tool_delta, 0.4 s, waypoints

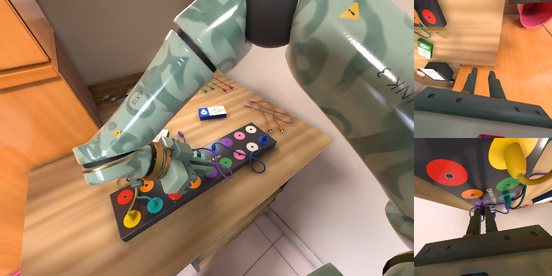R 0 327 209, 71 64 31, -43 3 90, 11. L -357 212 102, -17 87 47, -94 0 -34, 26. Base. Head -20 47. Camera 381, 0 73 68, 100 0 0

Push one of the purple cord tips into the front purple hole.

R507500507500501500489 L500500500
